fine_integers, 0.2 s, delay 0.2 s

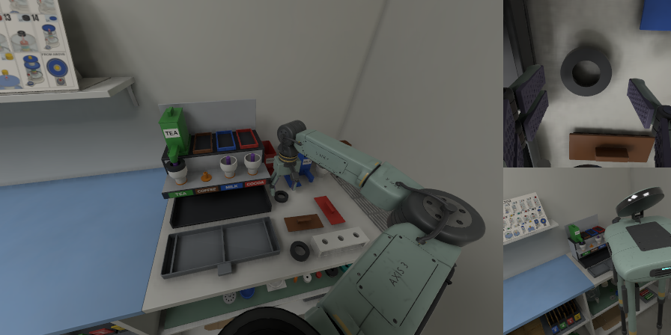R 739 9 62, 0 0 -100, 42 -91 0, 79. Base. Head 13 38. Camera 240 20 546, 77 18 -62, 23 -97 0
73931,902,6175,30677,6681,26,7852,0,0,0,2341,6631

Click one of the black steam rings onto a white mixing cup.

73940,924,2266,30676,6682,29,7854,7,-5,2,2355,6629
